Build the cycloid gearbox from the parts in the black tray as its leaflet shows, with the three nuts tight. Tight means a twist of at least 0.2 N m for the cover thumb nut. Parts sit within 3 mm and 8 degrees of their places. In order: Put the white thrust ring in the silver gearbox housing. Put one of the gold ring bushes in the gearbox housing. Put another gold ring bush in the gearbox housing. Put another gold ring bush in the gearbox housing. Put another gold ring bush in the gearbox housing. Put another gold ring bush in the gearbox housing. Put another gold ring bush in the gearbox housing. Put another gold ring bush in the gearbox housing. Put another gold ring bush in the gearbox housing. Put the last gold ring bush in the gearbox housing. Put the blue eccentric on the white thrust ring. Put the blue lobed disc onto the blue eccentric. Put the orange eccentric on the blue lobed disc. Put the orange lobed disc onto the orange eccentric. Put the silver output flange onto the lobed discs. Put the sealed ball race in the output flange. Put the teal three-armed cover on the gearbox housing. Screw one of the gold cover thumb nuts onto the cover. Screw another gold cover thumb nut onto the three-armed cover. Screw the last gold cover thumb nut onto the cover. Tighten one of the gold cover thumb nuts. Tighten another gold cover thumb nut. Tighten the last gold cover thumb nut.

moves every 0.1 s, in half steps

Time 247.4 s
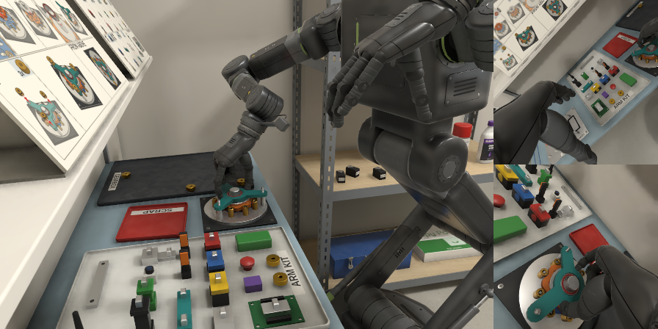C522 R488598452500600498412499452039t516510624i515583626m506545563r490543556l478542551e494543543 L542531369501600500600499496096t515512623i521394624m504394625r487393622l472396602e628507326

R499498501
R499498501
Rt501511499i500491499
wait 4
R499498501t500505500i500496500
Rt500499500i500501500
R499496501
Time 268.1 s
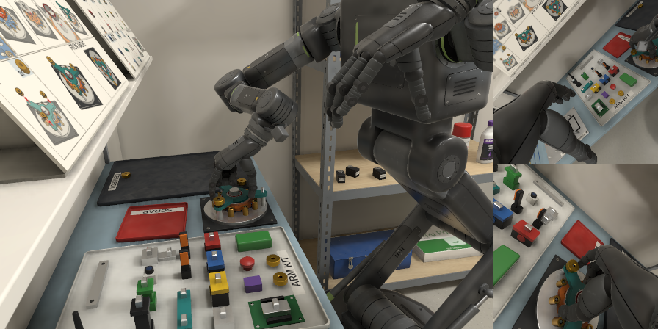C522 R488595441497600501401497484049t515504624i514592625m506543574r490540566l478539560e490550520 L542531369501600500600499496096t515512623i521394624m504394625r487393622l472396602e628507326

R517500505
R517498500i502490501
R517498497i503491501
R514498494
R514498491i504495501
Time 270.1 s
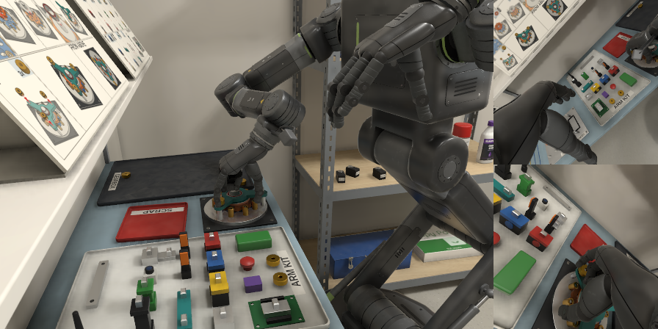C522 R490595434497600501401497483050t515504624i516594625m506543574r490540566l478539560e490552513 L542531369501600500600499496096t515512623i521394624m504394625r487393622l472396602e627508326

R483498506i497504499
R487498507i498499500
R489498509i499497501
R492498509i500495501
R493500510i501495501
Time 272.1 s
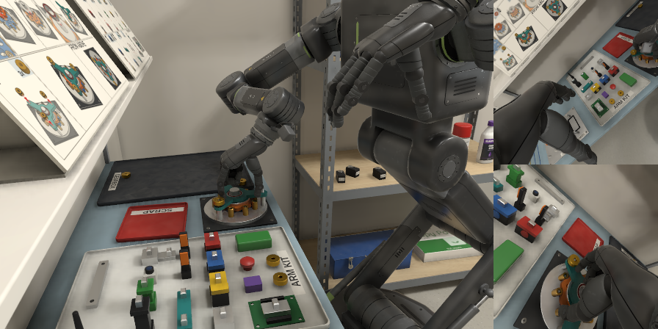C522 R491595442497600501401497485044t515504624i513583626m506543574r490540566l478539560e491552519 L542531369501600500600499496096t515512623i521394624m504394625r487393622l472396602e628507326

R513500490i503500500
R508500489i503503500
R504500490i502505500
R503498489i501507500
R501498487i501508500
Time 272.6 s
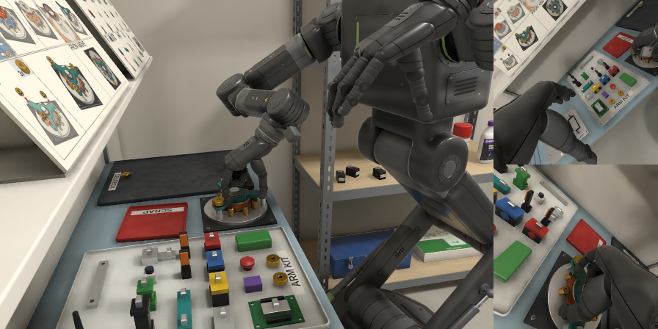C522 R494595439497600501401497484044t515504624i516583626m506543574r490540566l478539560e491553516 L542531369501600500600499496096t515512623i521394624m504394625r487393622l472396602e628507326

R498498487i500508500e496496485
R496498487i500509499
R493498487i500509499
R490498490i500510499
R487498490i500511499
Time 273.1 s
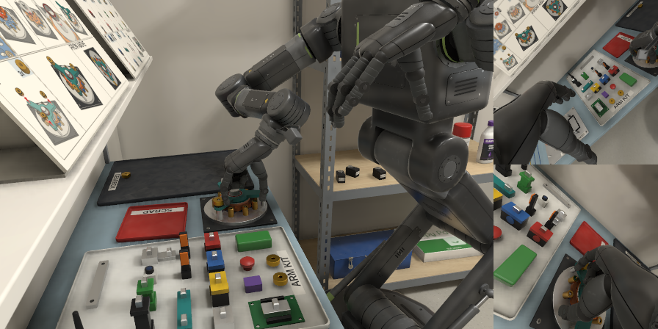C522 R493595436497600501401497484045t515504624i516585626m506543574r490540566l478539560e491553513 L542531369501600500600499496096t515512623i521394624m504394625r487393622l472396602e628507326

R484498493i499512499
R483498495
R482498499i498510498
R482498502i497508498
R482498505i497506499
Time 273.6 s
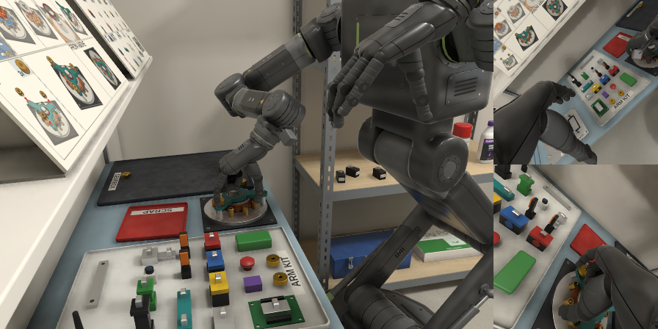C522 R491595434497600501401497483049t515504624i517593625m506543574r490540566l478539560e490552513 L542531369501600500600499496096t515512623i521394624m504394625r487393622l472396602e627508326

R483498506i497504499
R487498507i498499500
R487498507i499496501
R489498509i500495501
R493498510i500495501
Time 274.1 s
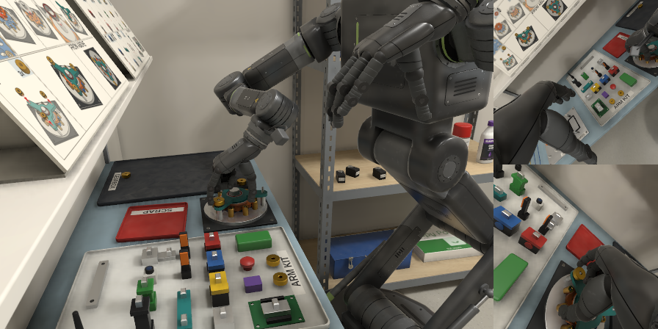C522 R487595436497600501401497484050t515504624i514594625m506543574r490540566l478539560e490551515 L542531369501600500600499496096t515512623i521394624m504394625r487393622l472396602e628507326

R496500513i500495500
R497500511i500495500
Ri500494501
hold
Ri500494501
Ri501493500
R501500504
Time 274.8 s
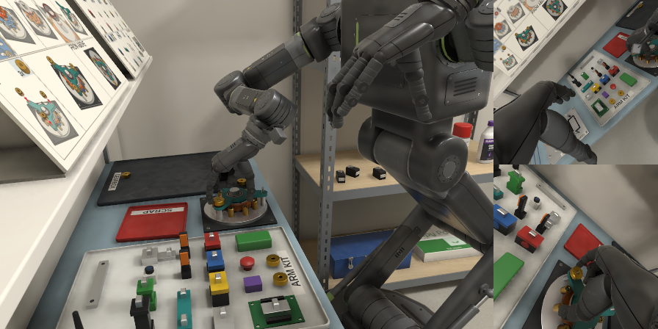C522 R486595437497600501401497484049t515504624i515592625m506543574r490540566l478539560e490551517 L542531369501600500600499496096t515512623i521394624m504394625r487393622l472396602e628507326

R502500507i501493500
R503498511i500493501
R506498514
R507500515i499492501
R510500515i499490500
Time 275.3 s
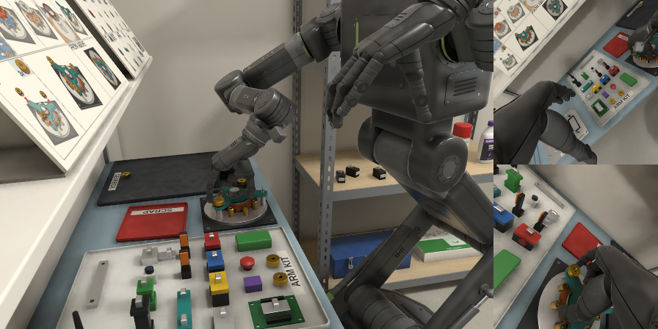C522 R486595439497600501401497484049t515504624i516593625m506543574r490540566l478539560e490551519 L542531369501600500600499496096t515512623i521394624m504394625r487393622l472396602e628507326

R512500514
R513498510i500490500
R516500507i501489501e499498499
R517498503
R517498500
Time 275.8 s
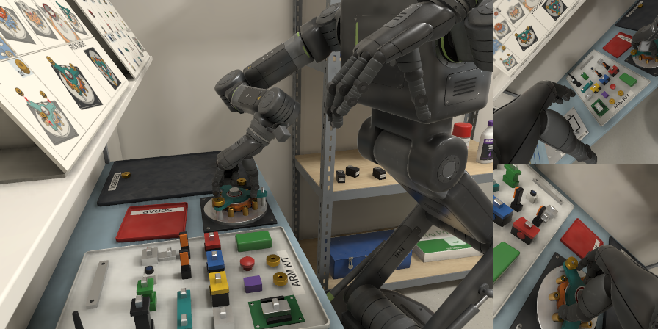C522 R489595442497600501401497485045t515504624i513585626m506543574r490540566l478539560e490551520 L542531369501600500600499496096t515512623i521394624m504394625r487393622l472396602e628507326

R515498496i503494501
R513498496i503499500
R513498493i503501500
R513498490i503501500
R511498486i503500500
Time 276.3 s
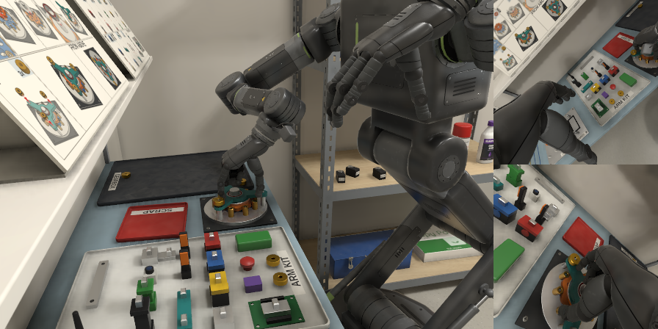C522 R492595442497600502401497485046t515504624i513586625m506543574r490540566l478539560e491552519 L542531369501600500600499496096t515512623i521394624m504394625r487393622l472396602e628507326

R511498483i504500501
R510496481i505500501
R500498500500500500500i506500501
Ri507500501
hold
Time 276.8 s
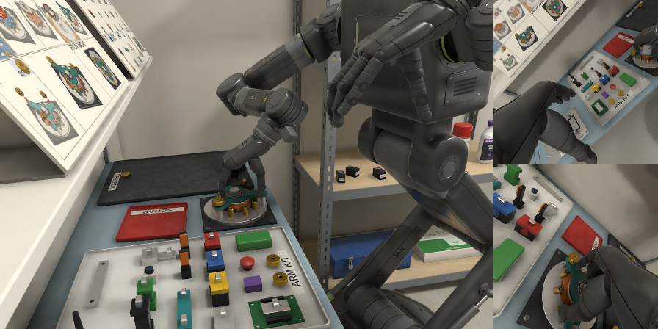C522 R492595442497600502401497488046t515504624i515587626m506543574r490540566l478539560e491553517 L542531369501600500600499496096t515512623i521394624m504394625r487393622l472396602e628507326

Ri504502500
hold
Ri504503500
hold
R501500499
R503500503i504504500
R504494504
R504486504
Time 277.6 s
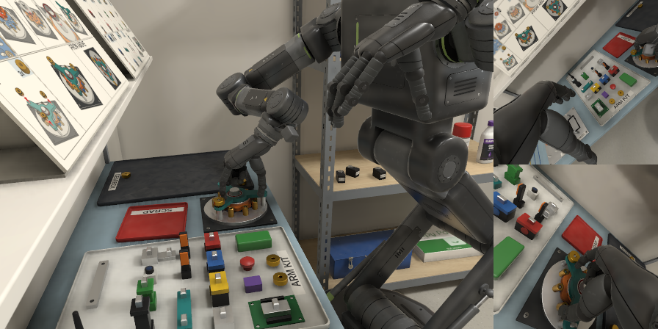C522 R493595443497600502401497487048t515504624i517590626m506543574r490540566l478539560e491553518 L542531369501600500600499496096t515512623i521394624m504394625r487393622l472396602e628507326

R503480503
R500478503
R486476512i497499499
R469474523i496499500
R444482540499498501500e494464558
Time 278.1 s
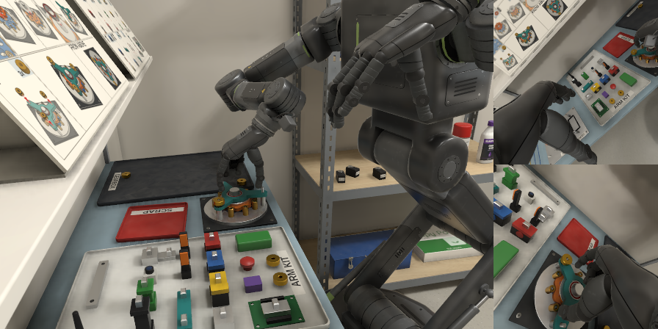C522 R492591444497600502401497486048t515504624i517590625m506543574r490540566l478539560e490550521 L542531369501600500600499497096t515512623i521394624m504394625r487393622l472396602e628508326

R423492554e500456581
R412498562e507456590
R408498564499500501500i500499500e514460586
R409502565497500503500e520462580
R408504564
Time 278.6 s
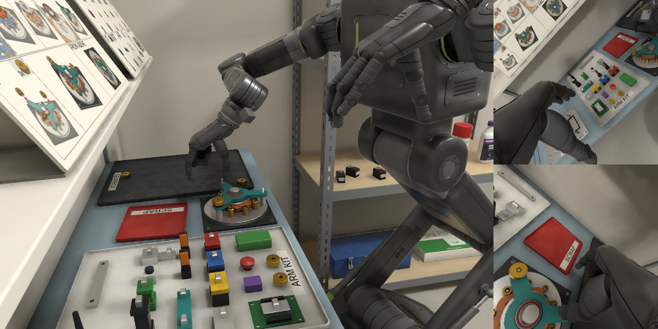C522 R469589459495600501401496485047t515504624i515589626m506543574r490540566l478539560e492540542 L542531369501600500600499496096t515512623i521394624m504394625r487393622l472396602e628508326

R409506562497498503500
R409510562
R410514564
R410514564499500504500
R410516564e513480527
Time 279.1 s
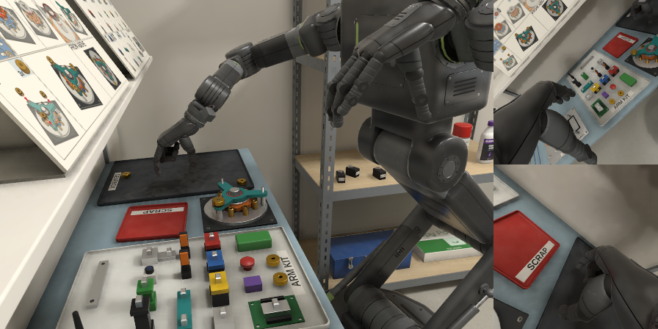C522 R449592473494600500401494484047t515504624i515589626m506543574r490540566l478539560e497534554 L542531369501600500600499496096t515512623i521394624m504394625r487393622l472396602e628507326

R410516564
R410514561497498503500
R410514564
R410516564
R410516561500500503500
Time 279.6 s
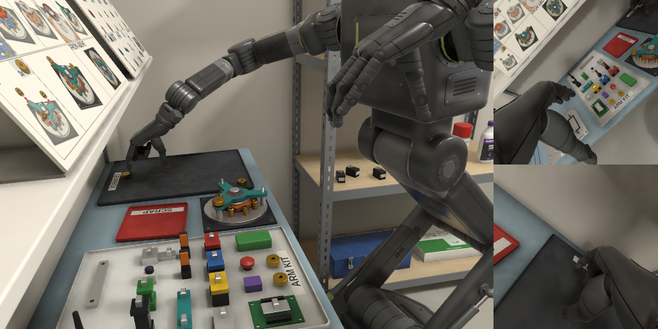C522 R423596491492600499402492483047t515504624i515589626m506543574r490540566l478539560e498531557 L542531369501600500600499496096t515512623i521394624m504394625r487393622l472396602e628507326

R412516559499498504500
R416514558
R431514548e484500479
R448514533500500503500e484500479
R471510519
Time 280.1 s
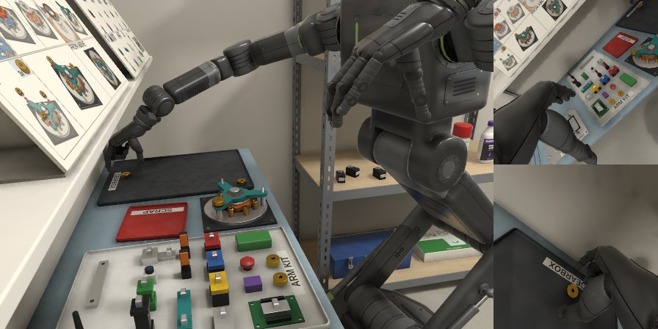C522 R405600504491600498402491482047t515504624i515589626m506543574r490540566l478539560e495531552 L542531369501600500600499496096t515512623i521394624m504394625r487393622l472396602e628508326

hold
hold
hold
R501498501
Rt500505500i500497500
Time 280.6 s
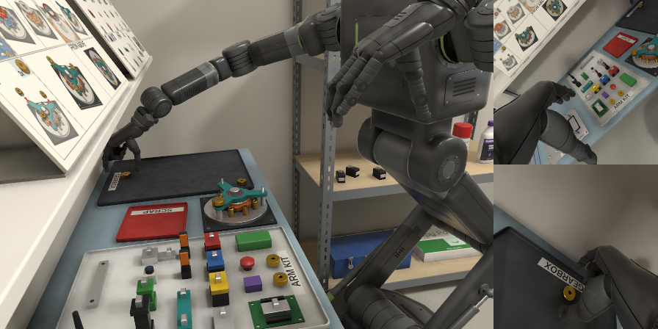C522 R403601505490599498402490482047t515504624i515589626m506543574r490540566l478539560e494532551 L542531369501600500600499496096t515512623i521394624m504394625r487393622l472396602e628508326

R503500506t500511500i500491500
R504502507500502500500t500512500i500489500
R506502508t500511500i500489500
R507502507500502500500i500493499r500500499l500500499
R506506506t500498500i500499500r500500499
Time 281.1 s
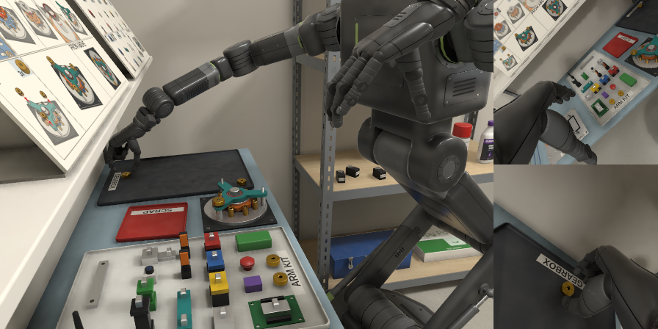C522 R404602507490599498402490484025t515519624i515575625m506543574r490540566l478539560e495532553 L542531369501600500600499496096t515512623i521394624m504394625r487393622l472396602e628508326

R504514504t500501500i500498500r501500500l501500500
R501524501t501509498i501489498r500500499l501500500
R501526501t500501500i500499500r500500501
R500516500t499500500i499502500
hold
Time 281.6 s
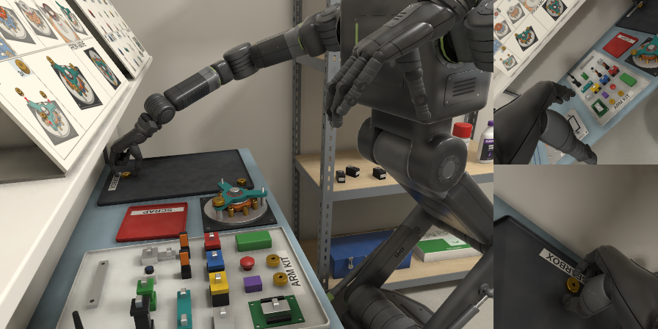C522 R404607507490599498402490484022t516521624i515573625m506543574r490540566l479539559e495534552 L542531369501600500600499496096t515512623i521394624m504394625r487393622l472396602e628508326

hold
Rt499499501
Rt499499501
Rt500505500i500494500
Rt500511500i501489500
Rt500508500i501492500
R500502500t500505499i500497499r500500499
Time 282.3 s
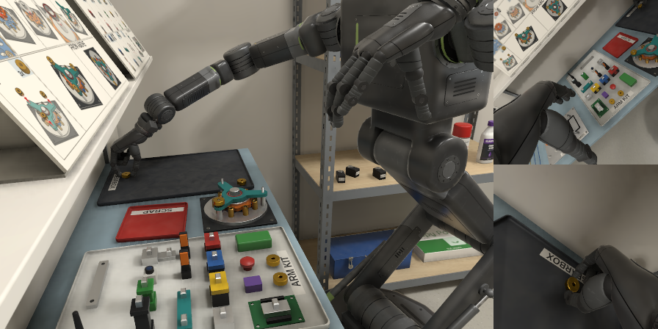C522 R404606507490599498402490484012t515528625i516566625m506543574r490540566l479539559e495534552 L542531369501600500600499496096t515512623i521394624m504394625r487393622l472396602e628508326

Rt500508498i500494498m500500497r500500497l500501498
Rt501511497i501491497l501500497
Rm500500497r500500497l501500497
Ri502490498m500500497r500500497l501500498
Rm500500497r500500497l500500498
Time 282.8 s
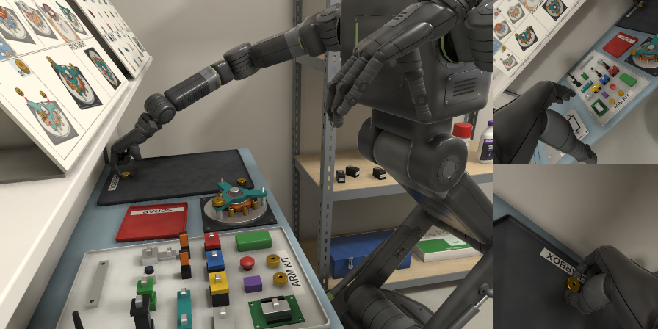C522 R404607507490599498402490484010t515529624i516565625m507543569r490540562l479539556e495534552 L542531369501600500600499496096t515512623i521394624m504394625r487393622l472396602e628508326

R500500500m500500497r500500497l500500498
R501484499m500500497r500500497l500500498
R506464497
R532456481499494501500m500500497r500501498l500501498
R569462464499484501500
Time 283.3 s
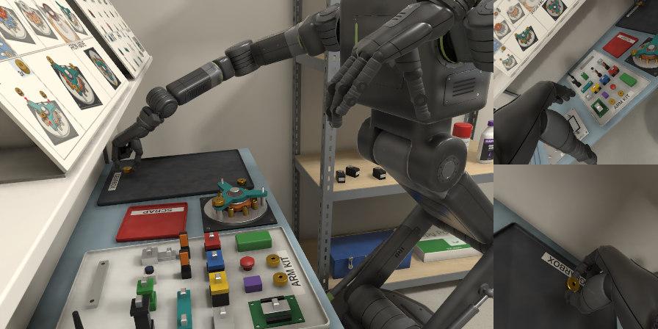C522 R409601505490599498402490481010t515529624i516565625m507544565r490540558l479540552e497532555 L542531369501600500600499496096t515512623i521394624m504394625r487393622l472396602e628508326

R593472450500476500500
R600474446500474500500m500501499r499501499l500501499
R604478442500474500500
R605480443500474500500e522482527
R605480443500474497500m500501499r500501499l500501499
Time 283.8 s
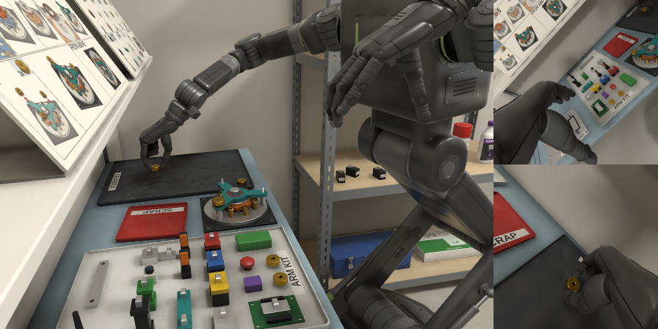C522 R434595491489599496409489460011t515529624i516565625m507544563r490541557l478541551e504528564 L542531369501600500600499496096t515512623i521394624m504394625r487393622l472396602e628508326

R601480445500474497500
R602482443500474497500
R602482443499474499500
R602480443499474499500
R601480445500474500500
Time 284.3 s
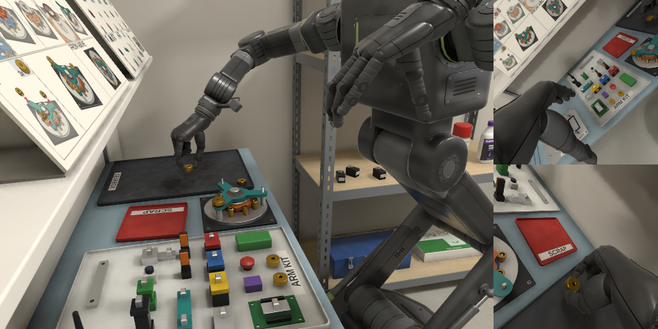C522 R457591478491599494419489443011t515529624i516565625m507545562r490542556l478542551e507526567 L542531369501600500600499496096t515512623i521394624m504394625r487393622l472396602e628507326

R600484446500474500500
R598488445500474500500
R580500455500480497500e488512486
R555514469500486497500e490514487
R528516485e494510492
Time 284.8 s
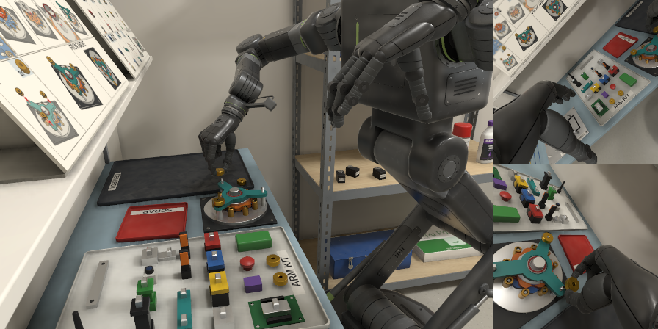C522 R479590466493599492431489428011t515529624i516565625m507545562r490542556l478542551e506529565 L542531369501600500600499496096t515512623i521394624m504394625r487393622l472396602e628507326

R511510494
hold
hold
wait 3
R497500503
hold
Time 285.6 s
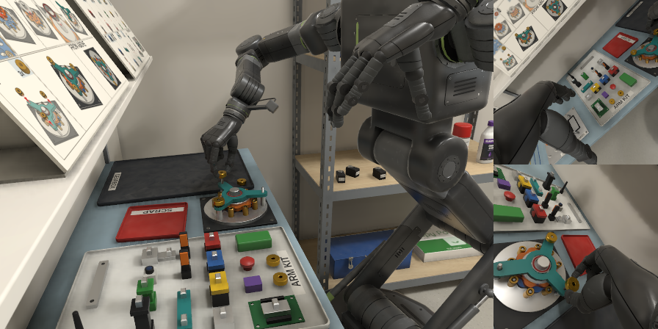C522 R480591466493599492431489428011t515529624i516565625m507545562r490542556l478542551e505530565 L542531369501600500600499496096t515512623i521394624m504394625r487393622l472396602e628507326

hold
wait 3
R499502499
R499504499
R500508500
R500508500t502510497i500491497r500501499
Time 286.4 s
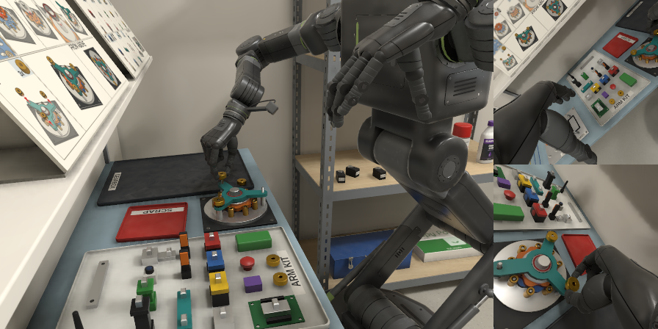C522 R480592466493599492431489428011t515529624i516565625m507545562r490542556l478542551e505530565 L542531369501600500600499496096t515512623i521394624m504394625r487393622l472396602e628507326

R500510500
R499496499
hold
R499492501
hold
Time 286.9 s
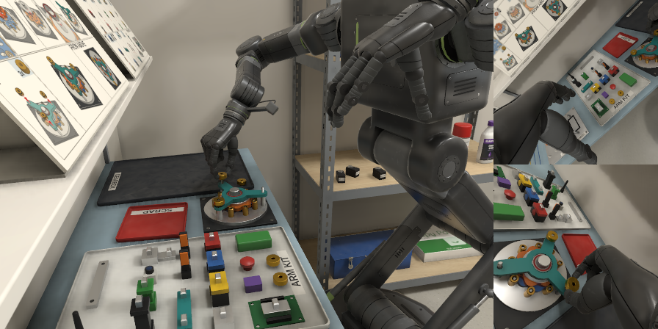C522 R480592466493599492431490428011t517529624i515565625m507545562r490543556l478542550e505531565 L542531369501600500600499496096t515512623i521394624m504394625r487393622l472396602e628507326

hold
hold
hold
R497502500
hold
R497504500t500510498
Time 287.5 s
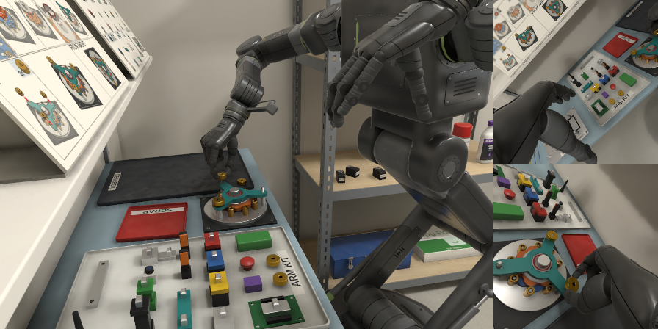C522 R480593466493599492431490428011t517529624i515565625m507545562r490543556l478542550e505531565 L542531369501600500600499496096t515512623i521394624m504394625r487393622l472396602e628507326

R497504497
R499504496
R500504497
Rt499512497
R500502500
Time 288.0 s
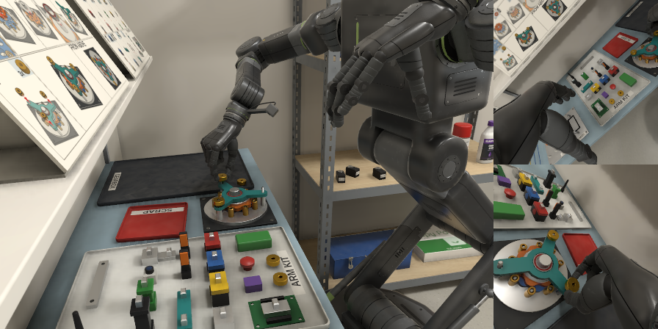C522 R480593466493599492431490428012t516528624i515564624m507545562r490543556l478542550e505531564 L542531369501600500600499496096t515512623i521394624m504394625r487393622l472396602e628507326

hold
R499502501
hold
R497502503
R496502501
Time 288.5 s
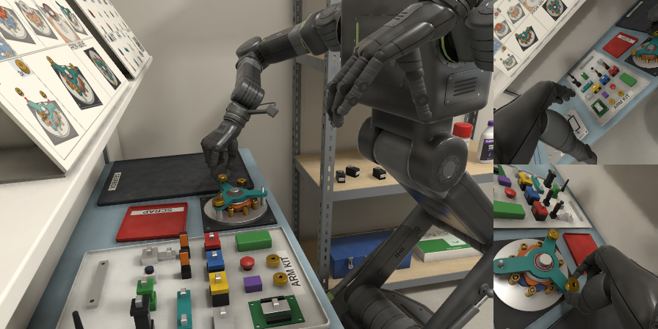C522 R480594466493599492432490428012t515528624i515564624m507545562r490543556l478542550e505531564 L542531369501600500600499496096t515512623i521394624m504394625r487393622l472396602e628507326

R496504501
R497504500
R497502500
R497502500
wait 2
R500506503t501506498i501496499
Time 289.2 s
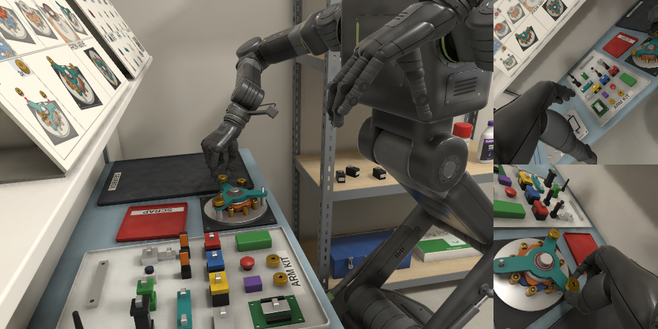C522 R480595466493599492432490428012t515528624i515565624m507545562r490543556l478542550e505532564 L542531369501600500600499496096t515512623i521394624m504394625r487393622l472396602e628507326

R503508506t500501500i500499500
R509508511t500499500i500501500
R513506515500500500500t500497501
R517502520t500496500i500499499
R519502521t500496500i501498499
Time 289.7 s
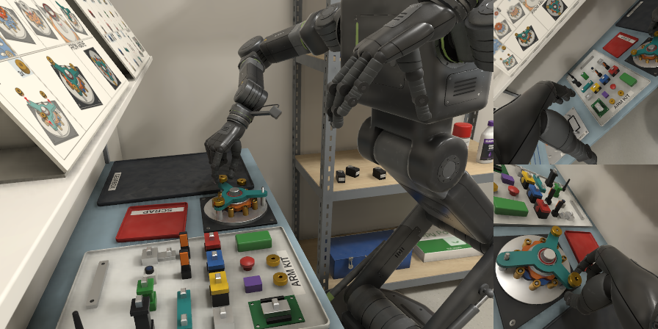C522 R482595468492599492432489428019t515526624i514575625m507545562r490543556l478542550e507531566 L542531369501600500600499496096t515512623i521394624m504394625r487393622l472396602e628507326

R517502520t500491500i501500499m500499504r500499502l500499501
R513502518t500487500i501503500m500499506r500498506l501498505
R506502520t500484500i501507500m500500506r500499504l500498504
R499502524t500486500i501507500m500500506r500498504l500500504
R498500525m500499505r500499505l500499504
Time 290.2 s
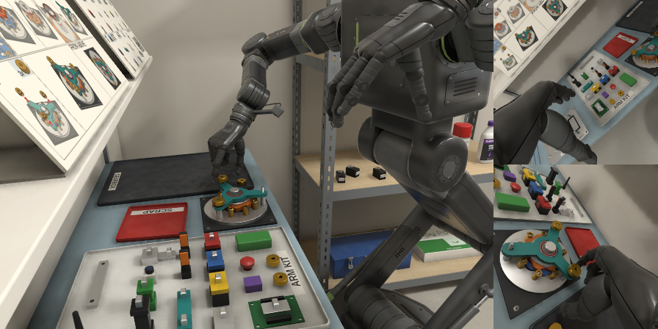C522 R483596473492599492432489428047t515506624i516593625m507544571r490540562l478540556e510529569 L542531369501600500600499496096t515512623i521394624m504394625r487393622l472396602e628507326

R505500524m500499504l501499504
R512500520t500499500r500501503
R517500517i500495501
R523500508i500492501r500500501l500500501
R527498501i501490502
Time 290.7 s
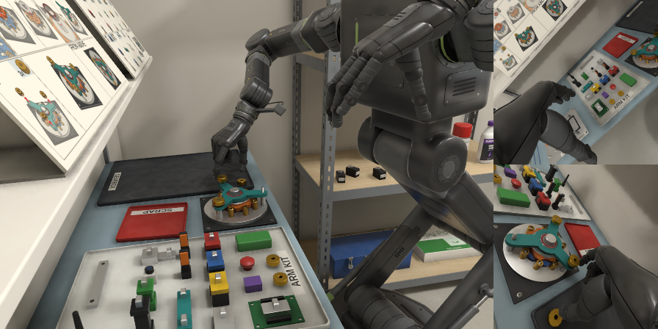C522 R486596477492599493431489429051t515504624i511598624m507543574r490540566l479539559e514526573 L542531369501600500600499496096t515512623i521394624m504394625r487393622l472396602e628507326

R528498491i503488502
R529498481i505488502
R528500471i505490501
R525500463i506492501
R521502456
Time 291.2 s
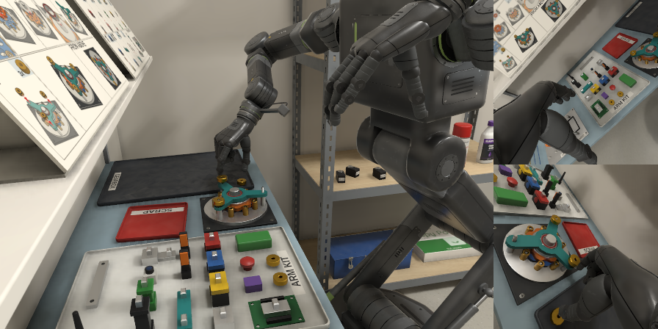C522 R486595476490599494428488432046t515504624i512587625m507543574r490540566l479539560e513528572 L541531370501600500600499496096t515512623i521394624m504394625r487393622l472396602e628507326

R516502452i507495501
R512504453i507499501
R508504457i507503501
R505504466i508505501
R497502486i509496502
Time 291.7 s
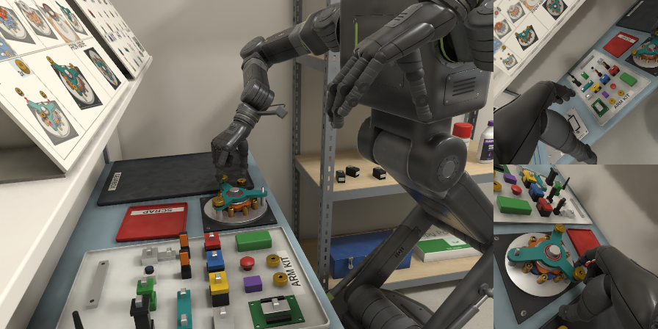C522 R485596469492599492430489429047t515504624i520589626m507543574r490540566l479539560e509531568 L542531368501600500600499497096t515512623i521394624m504394625r487393622l472396602e629507326

R485498513i504497501
R488500524i496500500
R495500526i496500499
R502500524i495497499
R512500520i497494500
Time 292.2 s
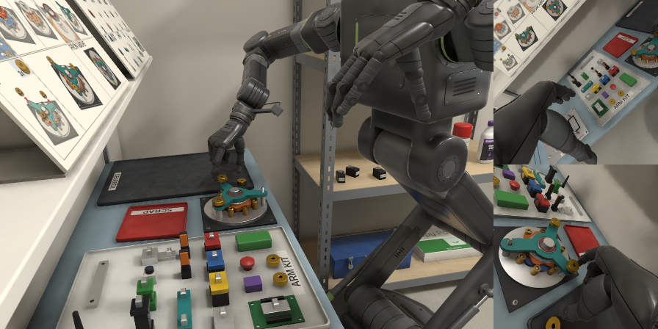C522 R483596474492599492432489428050t515504624i517595625m507543574r490540566l479539560e512528571 L542531369501600500600499496096t515512623i521394624m504394625r487393622l472396602e628507326

R519500515i497492500
R526500508i499491501
R530500501i501490501
R528500491i503491501
R527500481i503494501
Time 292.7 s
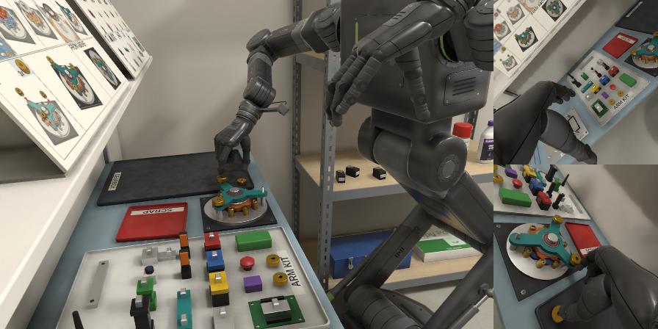C522 R487595477491599493430489429045t515504624i512585625m507543574r490540566l479539560e515526573 L542531370501600500600499496096t515512623i521394624m504394625r487393622l472396602e628507326

R524500470i503496501
R514500466i503502500
R498500470i502506500
R488500475i502509500e478510479
R479498482i501512500
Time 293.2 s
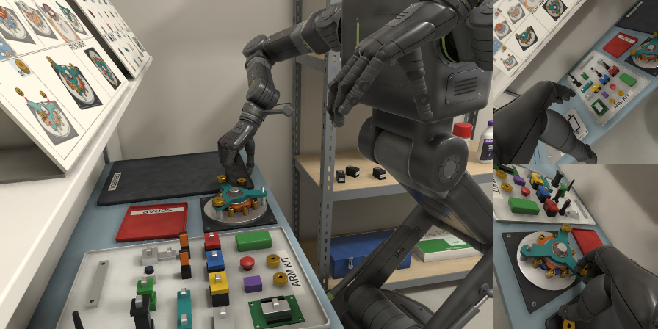C522 R490596471493599492432489428043t515504624i517581626m507543574r490540566l479539560e511530569 L542531369501600500600499496096t515512623i521394624m504394625r487393622l472396602e628507326

R472498489i500512500
R470500499i499511499
R472498506i499508499
R480498514i498503499
R486498520i498499500
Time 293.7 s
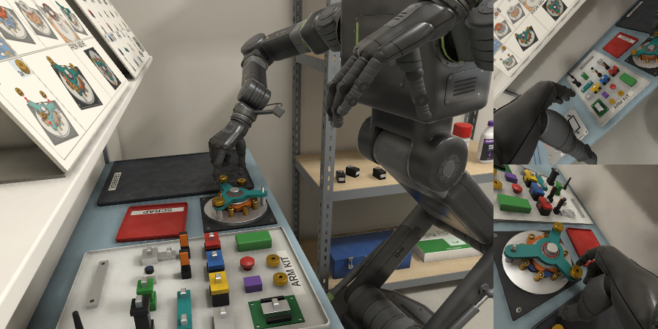C522 R484596472493599492432489428050t515504624i516594625m507543574r490540566l479539560e510529569 L542531369501600500600499496096t515512623i521394624m504394625r487393622l472396602e628507326

R495500523i498496500
R502500521i499495501
R512500520i499494501
R519500515i500493501
R523500508i501491501
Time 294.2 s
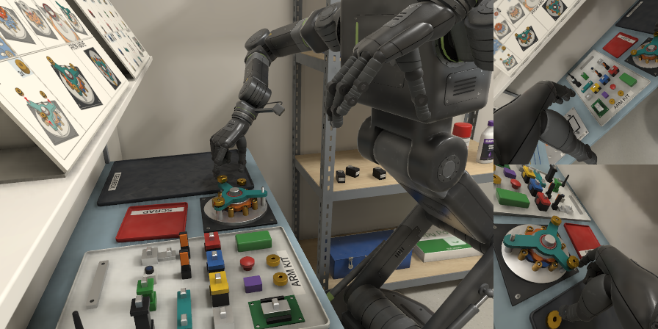C522 R485596477492599492431489428049t515504624i512594625m507543574r490540566l479539560e513526572 L542531369501600500600499496096t515512623i521394624m504394625r487393622l472396602e628507326

R528500500i503491501
R530500490i504491501
R527498481
R524500470i505496501
R514502466i504502501
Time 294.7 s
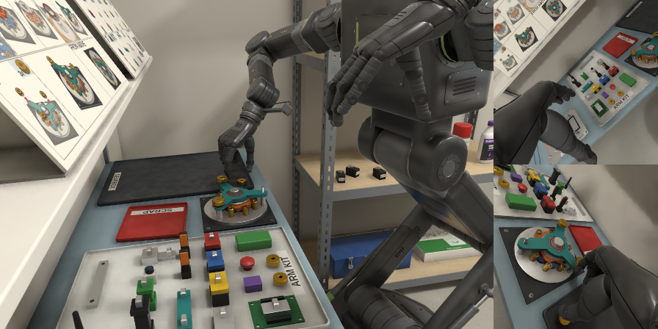C522 R490596474492599492431489429042t515504624i516580626m507543574r490540566l479539560e513528572 L542531369501600500600499496096t515512623i521394624m504394625r487393622l472396602e628507326

R498500470i502506500
R487500476i501508500
R479500485i500509499
R474498492i500508499
R472498500i499509499
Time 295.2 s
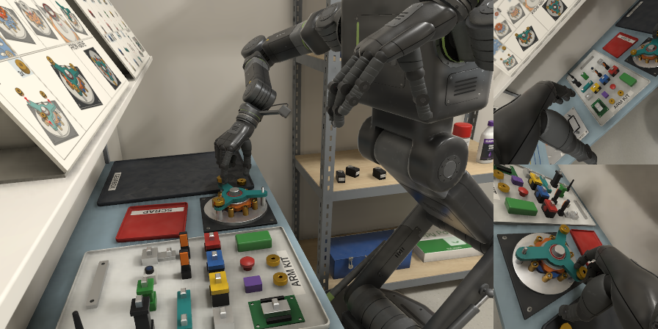C522 R487596470493599492432489427047t515504624i519589625m507543574r490540566l479539560e510531568 L542531369501600500600499496096t515512623i521394624m504394625r487393622l472396602e628507326

R472498506
hold
R494498503i497499500
Ri498497500
hold
Ri499496501
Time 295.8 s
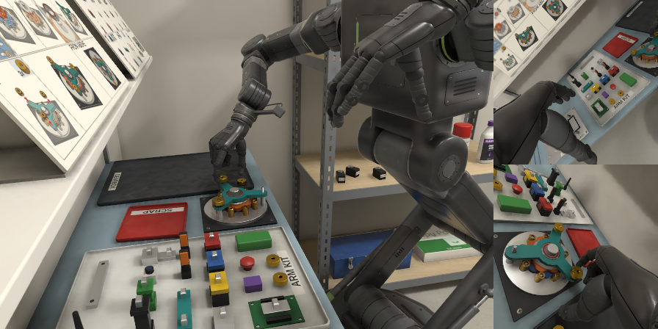C522 R484596470493599492432489428048t515504624i516592625m507543574r490540566l479539560e510530569 L542531369501600500600499496096t515512623i521394624m504394625r487393622l472396602e628507326

Ri499496501
Ri499495501
R500500500
R501502501i500495500
Ri500495500
Ri500495500
Ri500494500
hold
R499500507
R495500514i501493500
